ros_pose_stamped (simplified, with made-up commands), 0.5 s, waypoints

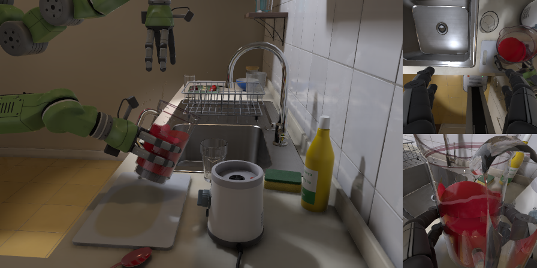R 657 -54 121, 75 43 -50, 53 -84 7, 89, tips 18 -52 147, 18 53 148, -18 52 148, -18 -50 148. L 626 112 314, 0 0 -100, 0 -100 0, 126, tips 18 74 147, 18 -74 147, -18 -74 147, -18 74 147. Camera 816 -786 419, -8 94 -33, 100 9 0
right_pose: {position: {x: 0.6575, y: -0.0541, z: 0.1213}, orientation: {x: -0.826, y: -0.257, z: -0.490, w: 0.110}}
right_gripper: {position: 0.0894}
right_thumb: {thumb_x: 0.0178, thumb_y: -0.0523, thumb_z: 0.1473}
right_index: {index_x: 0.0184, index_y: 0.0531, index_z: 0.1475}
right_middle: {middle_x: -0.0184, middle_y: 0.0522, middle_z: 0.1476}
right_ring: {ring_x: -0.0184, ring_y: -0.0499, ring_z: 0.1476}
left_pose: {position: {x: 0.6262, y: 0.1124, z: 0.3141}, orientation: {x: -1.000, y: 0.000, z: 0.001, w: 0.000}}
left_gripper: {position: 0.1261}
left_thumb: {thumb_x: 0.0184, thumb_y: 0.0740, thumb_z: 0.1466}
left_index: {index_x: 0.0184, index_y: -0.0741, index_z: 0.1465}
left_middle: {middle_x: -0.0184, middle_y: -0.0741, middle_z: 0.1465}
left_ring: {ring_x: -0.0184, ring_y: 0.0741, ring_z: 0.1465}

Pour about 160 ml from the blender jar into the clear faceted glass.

right_pose: {position: {x: 0.6562, y: -0.0541, z: 0.1253}, orientation: {x: -0.826, y: -0.258, z: -0.489, w: 0.109}}
right_gripper: {position: 0.0746}
right_thumb: {thumb_x: 0.0180, thumb_y: -0.0305, thumb_z: 0.1464}
right_index: {index_x: 0.0184, index_y: 0.0162, index_z: 0.1435}
right_middle: {middle_x: -0.0184, middle_y: 0.0163, middle_z: 0.1436}
right_ring: {ring_x: -0.0184, ring_y: -0.0170, ring_z: 0.1436}
left_pose: {position: {x: 0.6258, y: 0.1125, z: 0.3145}, orientation: {x: -1.000, y: 0.000, z: 0.001, w: 0.001}}
